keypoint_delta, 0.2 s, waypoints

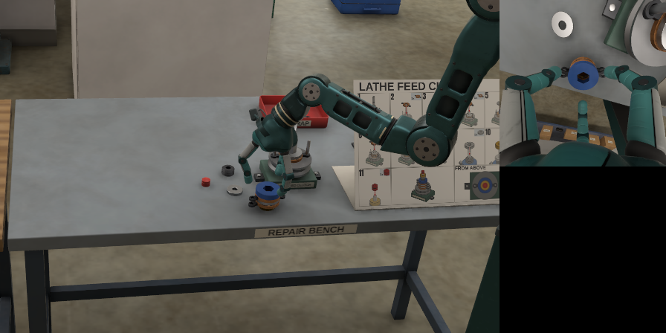R 141 1010 1576, 0 100 0, 100 0 3, 76, tips 0 -46 153, 40 23 153, -40 23 153. Base. Camera 1087, 5 53 85, 100 -9 0

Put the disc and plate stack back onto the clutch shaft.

R500513501495499500504499500t500500500i500500500m500500500 B500500500
